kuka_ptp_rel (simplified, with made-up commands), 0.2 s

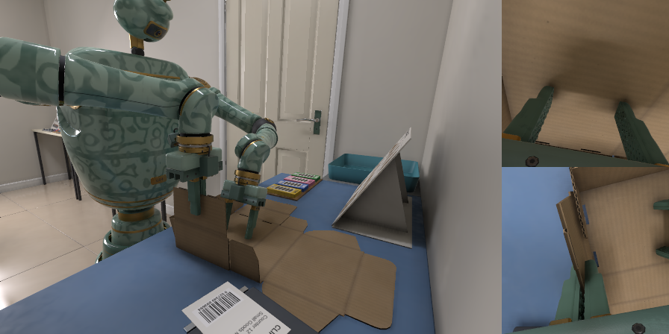R joints 102 35 -100 104 119 -97 97, 483 -138 121, 0 0 -100, -4 100 0, 2. L joints 74 20 -83 90 95 -81 3, 487 -11 17, 2 -34 -94, 100 4 0, 66. Torso joints 264. Base. Camera 841 -467 328, -55 80 -24, 82 57 2

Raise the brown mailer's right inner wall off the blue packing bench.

R: PTP_REL {A1 0.03, A2 0.11, A3 0.01, A4 0.17, A5 0.01, A6 0.02, A7 -0.03}
R: GRIP(15.7)
L: PTP_REL {A1 0.01, A2 0.03, A3 -0.02, A4 0.14, A5 -0.05, A6 -0.01, A7 0.13}
L: GRIP(66.3)
